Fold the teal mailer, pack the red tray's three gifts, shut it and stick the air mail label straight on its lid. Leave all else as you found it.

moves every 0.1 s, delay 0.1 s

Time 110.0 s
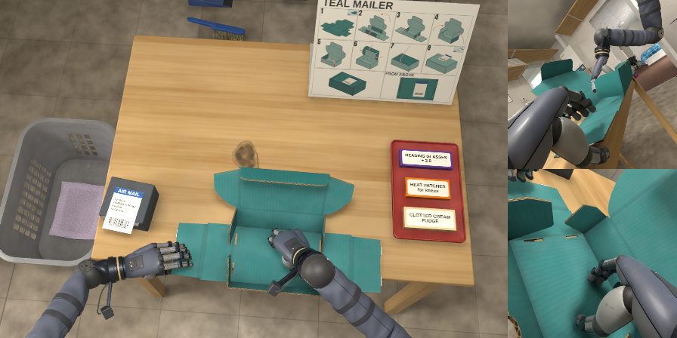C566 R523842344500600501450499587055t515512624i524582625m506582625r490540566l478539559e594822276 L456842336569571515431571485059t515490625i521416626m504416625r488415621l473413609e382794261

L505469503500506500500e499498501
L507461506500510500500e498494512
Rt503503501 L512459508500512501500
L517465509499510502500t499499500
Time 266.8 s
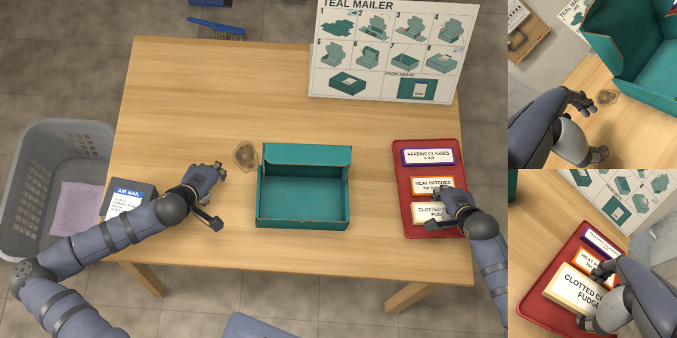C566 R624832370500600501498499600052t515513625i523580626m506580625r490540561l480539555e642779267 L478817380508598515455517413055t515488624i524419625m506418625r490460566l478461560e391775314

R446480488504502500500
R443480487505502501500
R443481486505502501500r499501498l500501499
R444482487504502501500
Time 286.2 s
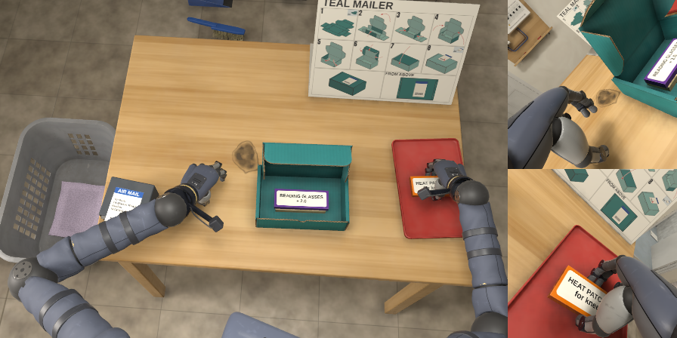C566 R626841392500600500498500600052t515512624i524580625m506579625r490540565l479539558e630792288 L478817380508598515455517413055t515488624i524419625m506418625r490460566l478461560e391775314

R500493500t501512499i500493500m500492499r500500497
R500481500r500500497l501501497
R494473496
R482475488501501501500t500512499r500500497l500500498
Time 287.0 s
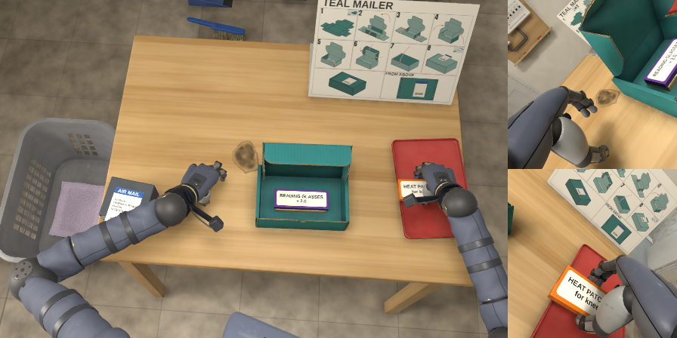C566 R611827382500600504500496600051t515512624i524578625m507578626r491540558l479540553e635788281 L478817380508598515455517413055t515488624i524419625m506418625r490460566l478461560e391775314

R447482465504502501500
R447482466503502501500
R448485467503502500500
R450490470503502500500r500502499l500501499
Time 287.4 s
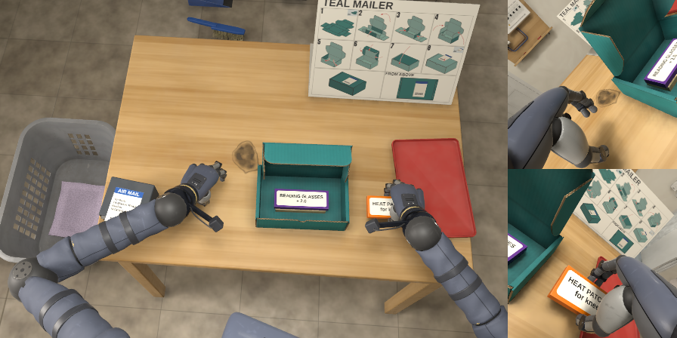C566 R587819367500599511503489599051t515512624i524578625m507578626r490541557l479541551e636789275 L478817380508598515455517413055t515488624i524419625m506418625r490460566l478461560e391775314

R451495479502501500500
R452498492501500500500
R452499501
R452500504
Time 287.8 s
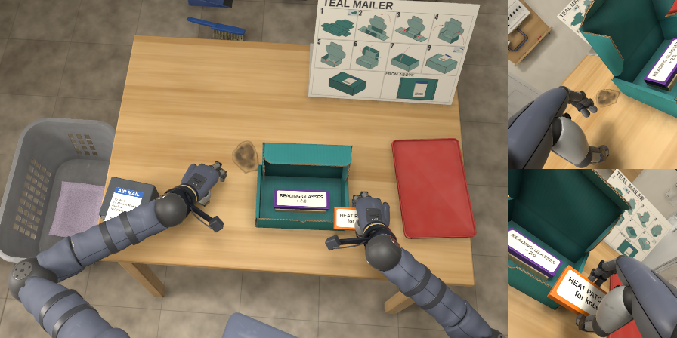C566 R566817361500599514505486599051t515512624i524578625m507578626r490543556l478542550e627800282 L478817380508598515455517413055t515488624i524419625m506418625r490460566l478461560e391775314

R463500504
R482499502
hold
hold
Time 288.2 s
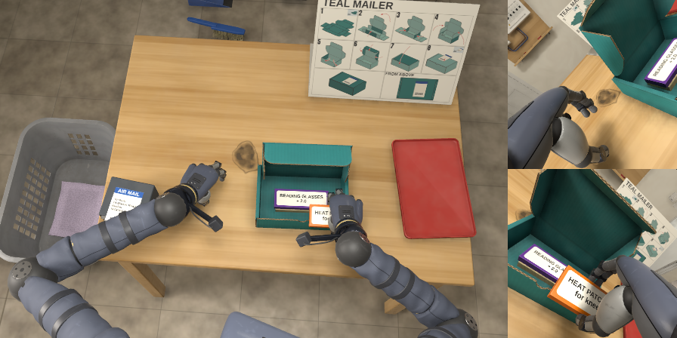C566 R553817362501599514505486599051t515512624i524578625m507578626r490543556l478542550e614807293 L478817380508598515455517413055t515488624i524419625m506418625r490460566l478461560e391775314

hold
hold
R485500505
R470500510
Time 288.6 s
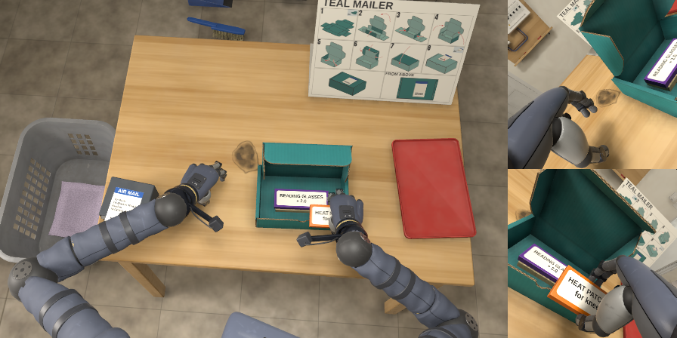C566 R553817362501599514505486599051t515512624i523578625m507578626r490543556l478542550e615807293 L478817380508598515455517413055t515488624i524419625m506418625r490460566l478461560e391775314

R465500514
R467501517501500499500e472502523
R474504521502500500500
R483508525502500500500
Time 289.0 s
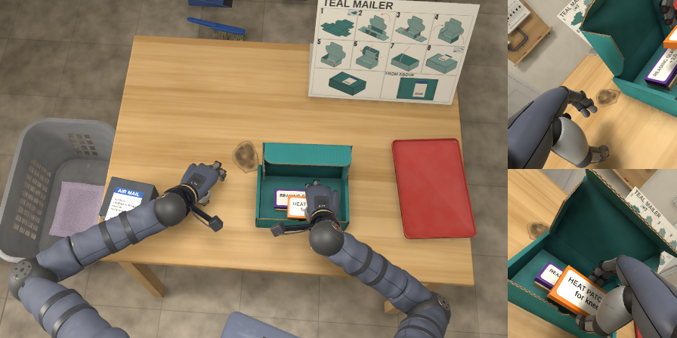C566 R538817369501599514504486599051t515512624i523578625m507578626r490543556l478542550e602809303 L478817380508598515455517413055t515488624i524419625m506418625r490460566l478461560e391774314

R492516524500500500500
R498523520497500501500
R500526515492500501500
R500525510489500501500
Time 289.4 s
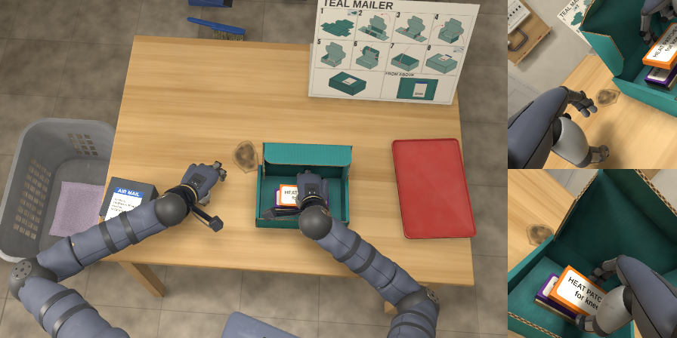C566 R535826379501599511505489599051t515512624i523578625m507578626r490543556l478542550e596810306 L478817380508598515455517413055t515488624i524419625m506418625r490460566l478461560e391774314

R500519507492500500500
R501512504495500500500
R501505501
hold
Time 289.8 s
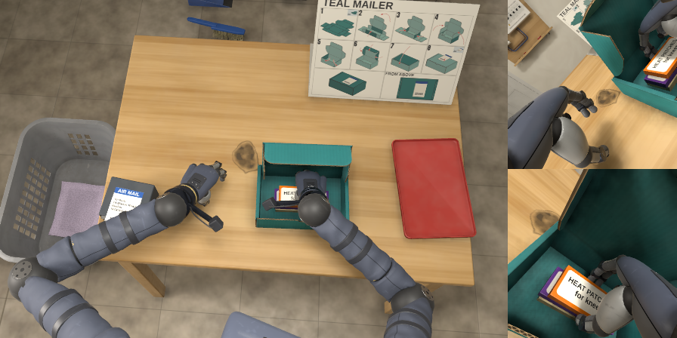C566 R535833381500600500504500600051t515512624i523578625m507578626r490543556l478542550e594810308 L478817380508598515455517413055t515488624i524419625m506418625r490460566l478461560e391774314

R500500499
hold
Rt500509500i500496500m499495499
Rt500503500i500499500m500498500
